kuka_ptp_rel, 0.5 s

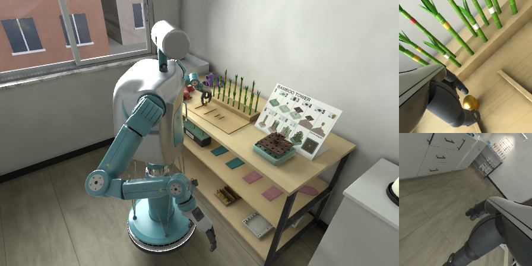R joints -30 41 35 129 29 -74 41, 324 -502 58, -1 -1 -100, 82 -58 0, 96, tips 15 -12 123, 21 106 124, 4 106 125. L joints -46 27 52 127 33 -64 36, 211 569 37, 0 0 -100, -66 -75 0, 25, tips 15 -19 124, 15 -75 125, 6 -43 74. Torso joints 295. Base. Camera 372 -1024 879, -10 81 -57, 99 14 2

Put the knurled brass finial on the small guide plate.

L: PTP_REL {A1 0.03, A2 -0.06, A3 -0.10, A4 -0.08, A5 -0.09, A6 0.11, A7 -0.03}
L: GRIP(15.4)
L: SET_thumb({thumb_x -0.1, thumb_y -6.3, thumb_z 0.0})
L: SET_index({index_x 0.0, index_y 5.1, index_z 0.0})
